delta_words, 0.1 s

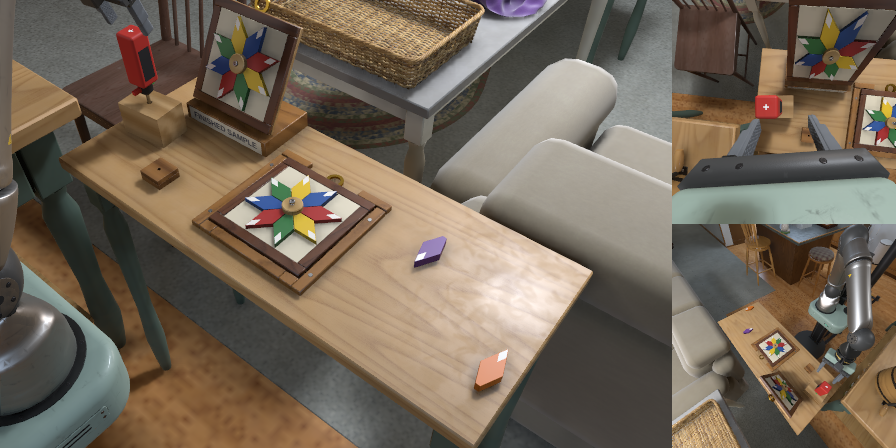R -356 542 1000, 15 94 32, 89 2 -46, 68. Base. Camera 809, 0 72 69, 100 0 0

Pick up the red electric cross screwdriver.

R left 21 down 5 away 16 tipnear 1 cw 4 tipright 1
